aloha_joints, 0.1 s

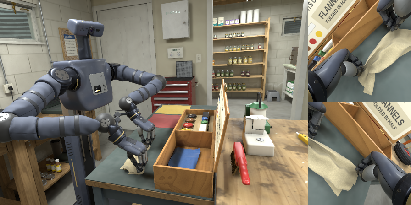R joints 38 68 -55 116 -130 50 -150, 500 -278 6, 2 1 -100, 94 34 2, 0, tips 15 44 121, 20 50 125, 4 45 123, -13 50 122, -27 52 109. L joints 77 3 -102 104 37 -89 104, 444 -99 9, 1 0 -100, -100 5 -1, 0, tips 16 -41 125, 21 -53 127, 2 -48 125, -13 -47 122, -28 -49 110. Torso joints 715. Base. Camera 854 -855 432, -41 88 -25, 91 41 -7
[1.347, 0.054, -1.788, 1.814, 0.649, -1.551, 1.814, 0.00, 0.016, -0.041, 0.125, 0.021, -0.053, 0.127, 0.002, -0.048, 0.125, -0.013, -0.047, 0.122, -0.028, -0.049, 0.110, 0.665, 1.187, -0.956, 2.020, -2.268, 0.881, -2.618, 0.00, 0.015, 0.044, 0.121, 0.020, 0.050, 0.125, 0.004, 0.045, 0.123, -0.013, 0.050, 0.122, -0.027, 0.052, 0.109, 0.715, 0.000, 0.000, 0.000]

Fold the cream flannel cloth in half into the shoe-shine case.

[1.346, 0.054, -1.789, 1.814, 0.648, -1.551, 1.814, 0.00, 0.020, -0.078, 0.106, 0.019, -0.028, 0.115, 0.005, -0.040, 0.120, -0.013, -0.047, 0.122, -0.028, -0.049, 0.110, 0.666, 1.193, -0.955, 2.027, -2.265, 0.883, -2.616, 0.00, 0.015, 0.035, 0.121, 0.022, 0.061, 0.126, 0.002, 0.063, 0.126, -0.014, 0.066, 0.123, -0.029, 0.066, 0.110, 0.715, 0.000, 0.000, 0.000]
